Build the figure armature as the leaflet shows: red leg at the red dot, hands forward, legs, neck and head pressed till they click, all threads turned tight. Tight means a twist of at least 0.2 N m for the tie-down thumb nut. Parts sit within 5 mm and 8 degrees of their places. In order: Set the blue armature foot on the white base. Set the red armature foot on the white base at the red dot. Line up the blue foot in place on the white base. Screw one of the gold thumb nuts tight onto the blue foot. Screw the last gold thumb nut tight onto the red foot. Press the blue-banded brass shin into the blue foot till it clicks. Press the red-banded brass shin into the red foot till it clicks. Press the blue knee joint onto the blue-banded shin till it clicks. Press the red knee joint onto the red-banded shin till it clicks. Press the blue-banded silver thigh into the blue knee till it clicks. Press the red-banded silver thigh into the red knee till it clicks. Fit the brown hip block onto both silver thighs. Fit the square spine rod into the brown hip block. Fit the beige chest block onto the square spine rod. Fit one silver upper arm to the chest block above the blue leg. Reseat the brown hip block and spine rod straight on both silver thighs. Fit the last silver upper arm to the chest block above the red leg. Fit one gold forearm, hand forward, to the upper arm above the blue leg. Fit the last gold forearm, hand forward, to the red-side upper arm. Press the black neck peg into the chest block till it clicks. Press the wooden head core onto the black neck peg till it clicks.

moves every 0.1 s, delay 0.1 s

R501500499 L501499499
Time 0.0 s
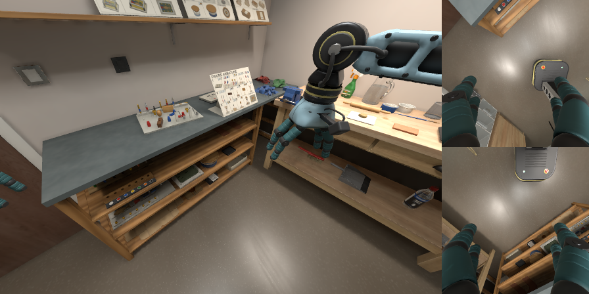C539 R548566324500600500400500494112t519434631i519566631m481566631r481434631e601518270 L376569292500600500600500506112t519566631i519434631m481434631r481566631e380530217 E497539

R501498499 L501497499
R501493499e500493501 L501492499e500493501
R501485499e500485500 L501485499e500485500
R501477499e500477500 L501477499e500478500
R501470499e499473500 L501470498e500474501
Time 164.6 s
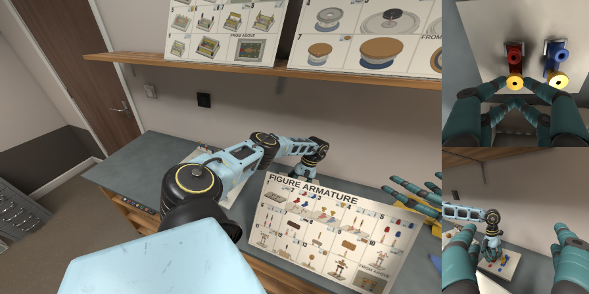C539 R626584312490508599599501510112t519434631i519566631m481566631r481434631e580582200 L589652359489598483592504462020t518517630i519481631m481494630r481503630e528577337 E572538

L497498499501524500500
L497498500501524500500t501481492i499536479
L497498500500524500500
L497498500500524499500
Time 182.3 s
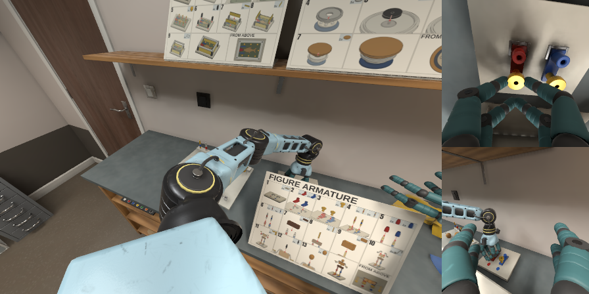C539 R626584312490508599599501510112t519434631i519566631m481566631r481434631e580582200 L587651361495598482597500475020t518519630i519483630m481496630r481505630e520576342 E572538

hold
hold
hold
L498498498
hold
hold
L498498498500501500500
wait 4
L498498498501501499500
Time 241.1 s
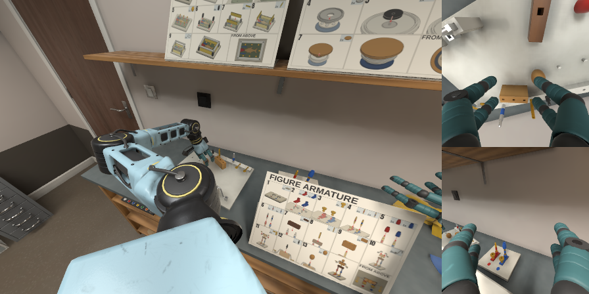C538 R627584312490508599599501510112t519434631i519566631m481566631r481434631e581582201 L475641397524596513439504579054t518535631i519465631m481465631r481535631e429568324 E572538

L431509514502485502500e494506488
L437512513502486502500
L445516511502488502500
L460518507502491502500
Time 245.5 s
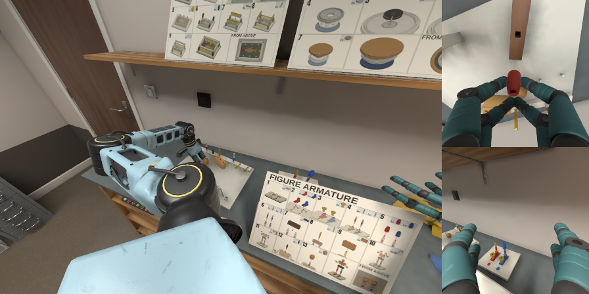C538 R627584312490508599599501510112t519434631i519566631m481566631r481434631e581582201 L470643399518597517437498578014t518513630i519483630m481493630r481503631e427568322 E572538

L574481482499518500500t500479489i500533481m500532477r500468476e518495524
L574482483499518500500e523496528
L574483483499518500500t500482491i500530484m500529481r500471479e528496531
L574484482499518500500t500481491i500531483m500530479r500470478e534498533
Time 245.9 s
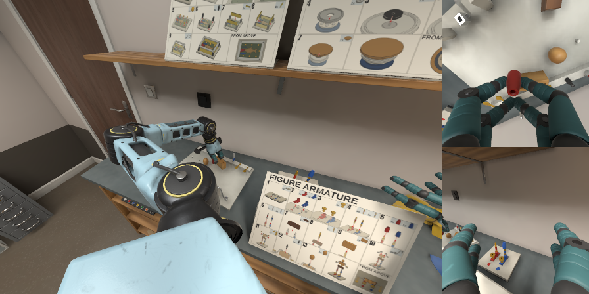C538 R627584312490508599599501510112t519434631i519566631m481566631r481434631e581582201 L496637393520597512455498589013t518512629i519483630m481494630r481503630e433566330 E572538

L575484482499518500500t500486494i500524488m500524485r500476484e537499532
L574485482499518499500t500492497i500515494m500515492r500484491
L574487482499518499500t500490496i500519492m500518490r500481489
L575489482500518499500t500487495i500522490m500522487r500478486
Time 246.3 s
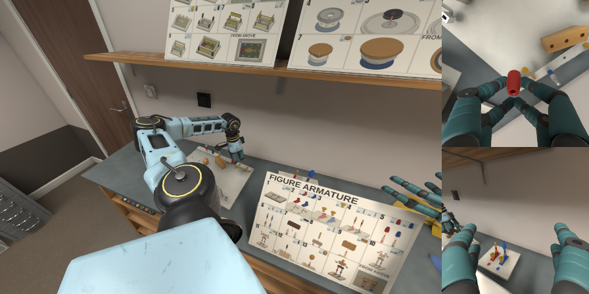C539 R627584312490508599599501510112t519434631i519566631m481566631r481434631e580582201 L522632388521598506475500597014t518513630i519483630m481493630r481504631e445565341 E572538

L575491482500518499500t500484493i500526487m500525484r500475483
L575492482500518498500t500482492i500529485m500528482r500472481
L575494482500517498500t500480490i500532482m500531479r500469477
L575495482500517497500t500480489i500533481m500532477r500468476
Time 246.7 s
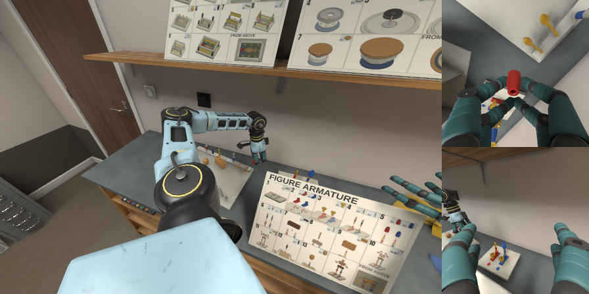C539 R627584312490508599599501510112t519434631i519566631m481566631r481434631e580582201 L548629382522597500496500600013t518513630i519483630m481493630r481503630e463563351 E572538

L575497482500517497500
Re499499502 L575497482500518497500e572494501
L573498483500517497500
L569498485501516497500
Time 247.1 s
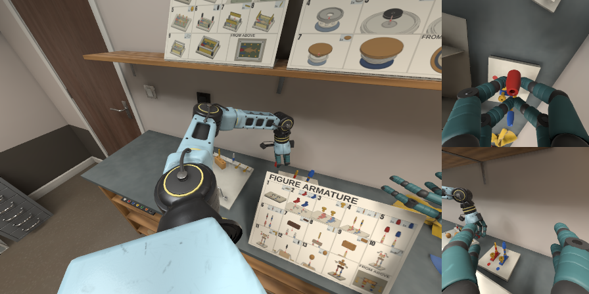C539 R627584312490508599600501510112t519434631i519566631m481566631r481434631e580582200 L574629376524597494517501598013t518512629i519483630m481494630r481503630e486561354 E572538

L557499487501513497500
L542502489501510497500
L525503493
L512502496
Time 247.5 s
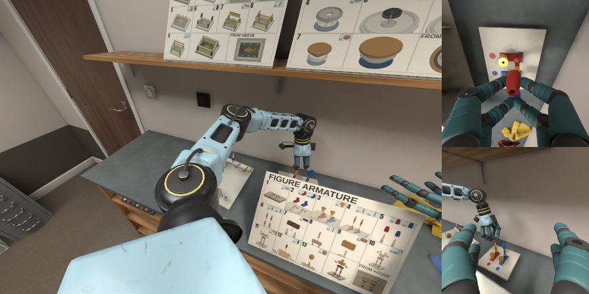C539 R626584312490508599599501510112t519434631i519566631m481566631r481434631e580582200 L593629372525596491532501595013t518512629i519483630m481494630r481503630e506561351 E572538

hold
L500499499501500499500t501486494i500526486m500525484r500475483
Lt501492497i499518492m500517491r500483490
Lt501493498i499516493m500515492r500485491
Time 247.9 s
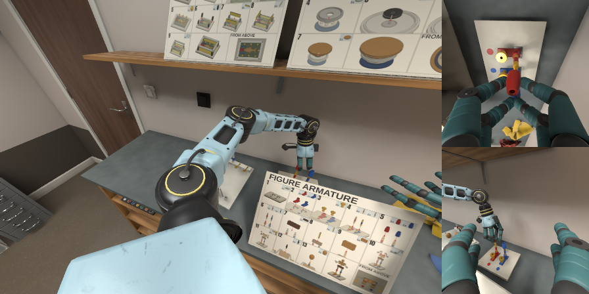C539 R626584312490508599599501510112t519434631i519566631m481566631r481434631e580582200 L595630372526596491533500594013t518512629i519483630m481493630r481503630e510561349 E572538

Li499516494
hold
L498498499
hold
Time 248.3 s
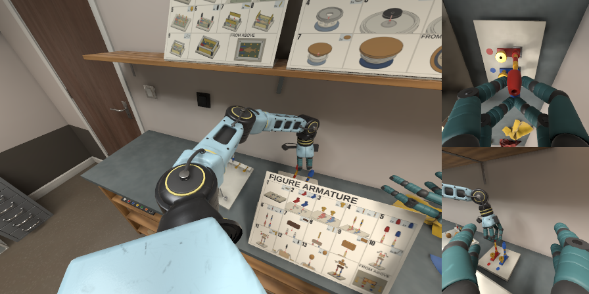C539 R626584312490508599599501510112t519434631i519566631m481566631r481434631e580582200 L595630372526596491533500594014t519514630i519483630m481493630r481504631e510561350 E572538

L498498499
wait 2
L499499498
L501500498501500501500
L501502498
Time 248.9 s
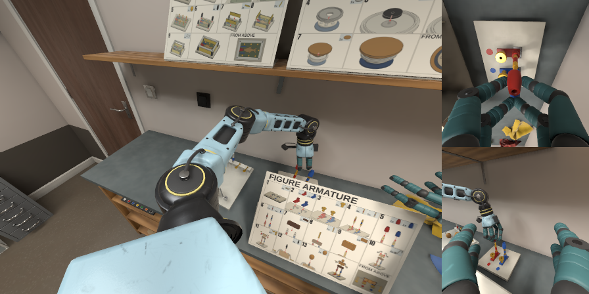C539 R626584312490508599599501510112t519434631i519566631m481566631r481434631e580582200 L595629372526596491533500594014t519514630i519483630m481493630r481504630e510561350 E572538

L501503498
L500505499
L499505499
L498505499
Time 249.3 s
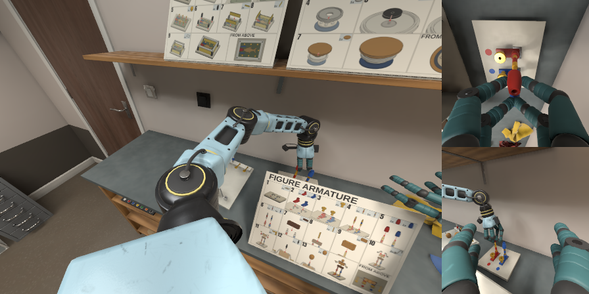C539 R626584312490508599599501510112t519434631i519566631m481566631r481434631e580582200 L595631372525596492533499594014t519514630i519483630m481493630r481504630e511562349 E572538

L498505498
L499505498
L499505498
L499505498
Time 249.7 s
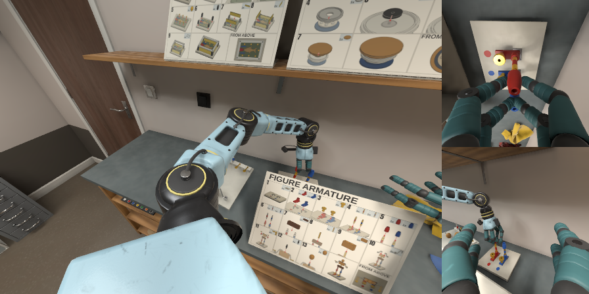C539 R626584312490508599599501510112t519434631i519566631m481566631r481434631e580582200 L595633372525596492533499594014t519514630i519483630m481493630r481504630e511563349 E572538

L499506499t499490496i501515494
L499505499t499488495i501518492m500519490r500481489
Lt499486494i501522490m500522487r500477486
Lt500484493i501525488m500525485r500474484
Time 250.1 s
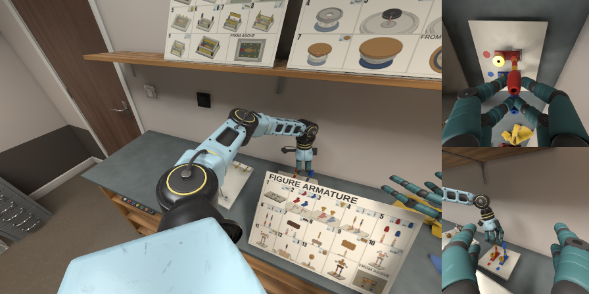C538 R626584312490508599599501510112t519434631i519566631m481566631r481434631e580582201 L596635372525596492533499594014t518514630i519483630m481493630r481504630e512564349 E572538

Lt500482491i501528485m500528482r500472480
Lt501480490i501531483m500531479r500469478
L498500498t501479489i501533481m500532477r500468476
Lt501480490
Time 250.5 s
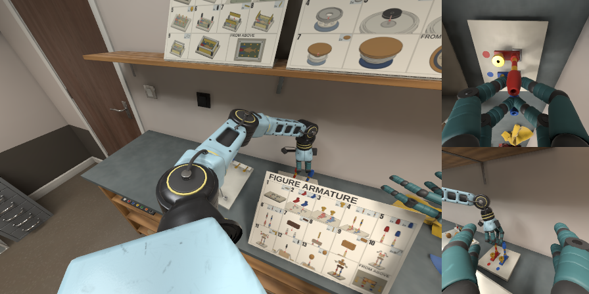C538 R626584312490508599599501510112t519434631i519566631m481566631r481434631e580582201 L596635372525596492533499594013t518513629i519484630m481494630r481503630e512564349 E572538

Lt500480490
L498501499
L498503499
L498505499
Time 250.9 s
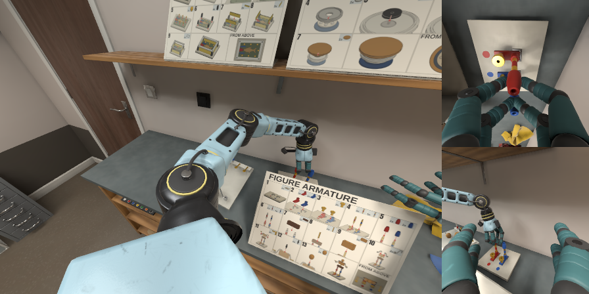C538 R626584312490508599599501510112t519434631i519566631m481566631r481434631e580582201 L596635372525596492533499594013t518513629i519484630m481494630r481503630e512564349 E572538

L498507499
L498509499
L498510499
L498511499
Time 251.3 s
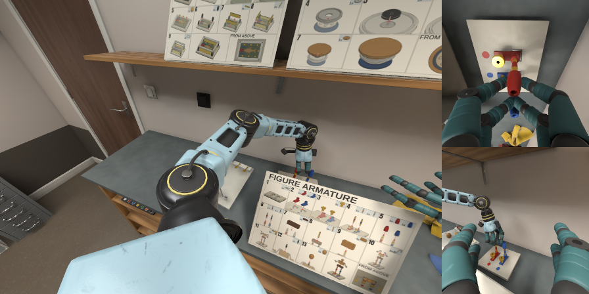C538 R626584313490508599599501510112t519434631i519566631m481566631r481434631e580582201 L596636373525596492533499594012t518513629i519484630m481494630r481503630e513564349 E572538

L497511500
Li500531482
hold
hold
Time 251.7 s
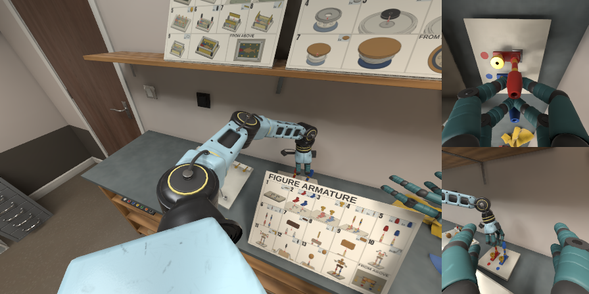C538 R626584313490508599599501510112t519434631i519566631m481566631r481434631e580582201 L596638372525596492533499594011t518512629i519485629m481494630r481503630e513565349 E572538

hold
hold
L499499500
hold
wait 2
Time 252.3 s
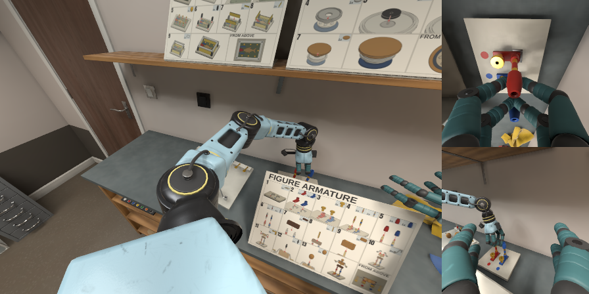C538 R626584313490508599599501510112t519434631i519566631m481566631r481434631e580582201 L596638372525597492533499594011t518512629i519485629m481494630r481503630e513565348 E572538

L499499499
hold
Lm500531477r500469476
L498499499m500530477r500470476
L499499498i500530483m500529478
Lr500471476
Lm500528478r500472476
Lm500527478r500473477
Lt500481491i500529484m500525480r500475479
L498501499t500491496i500515494m500510493r500490492
